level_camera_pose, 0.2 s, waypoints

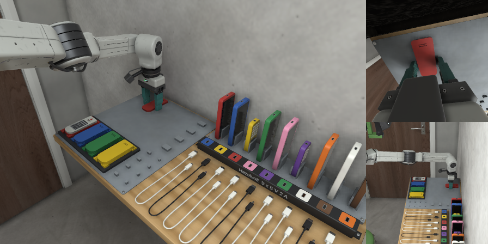R -106 532 871, 0 100 0, 74 0 -67, 55. Base. Camera 544, 1 58 82, 100 -2 0
R474633468500600500574500433055 B500500500

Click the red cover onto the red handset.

R473633468500600500574500433040
